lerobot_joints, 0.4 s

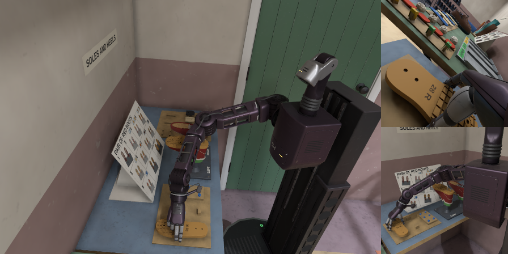R joints 79 8 -109 67 103 -32 -25, 528 111 788, 0 0 -100, 26 97 0, 74, tips 13 -6 105, 20 84 106, 5 79 106, -8 34 55, -18 32 50. Torso joints 627. Base. Camera 669 707 1676, -21 -80 -56, -98 21 6
{"j1.pos": 78.6, "j2.pos": 8.3, "j3.pos": -108.7, "j4.pos": 66.6, "j5.pos": 103.0, "j6.pos": -32.0, "j7.pos": -24.9, "grip.pos": 92, "thumb_x.pos": 12.9, "thumb_y.pos": -5.5, "thumb_z.pos": 104.7, "index_x.pos": 19.8, "index_y.pos": 83.6, "index_z.pos": 106.0, "middle_x.pos": 5.2, "middle_y.pos": 79.3, "middle_z.pos": 105.5, "ring_x.pos": -8.0, "ring_y.pos": 34.0, "ring_z.pos": 55.1, "little_x.pos": -18.0, "little_y.pos": 32.5, "little_z.pos": 50.3, "t1.pos": 626.7, "forward.pos": 0.0, "left.pos": 0.0, "turn_left.pos": 0.0}

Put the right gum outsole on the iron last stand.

{"j1.pos": 78.6, "j2.pos": 8.3, "j3.pos": -108.7, "j4.pos": 66.6, "j5.pos": 103.0, "j6.pos": -32.0, "j7.pos": -24.9, "grip.pos": 67, "thumb_x.pos": 12.9, "thumb_y.pos": 10.7, "thumb_z.pos": 106.8, "index_x.pos": 19.8, "index_y.pos": 78.6, "index_z.pos": 107.4, "middle_x.pos": 5.2, "middle_y.pos": 70.0, "middle_z.pos": 104.6, "ring_x.pos": -8.0, "ring_y.pos": 33.9, "ring_z.pos": 50.7, "little_x.pos": -17.4, "little_y.pos": 32.7, "little_z.pos": 46.6, "t1.pos": 626.7, "forward.pos": 0.0, "left.pos": -0.1, "turn_left.pos": 0.0}
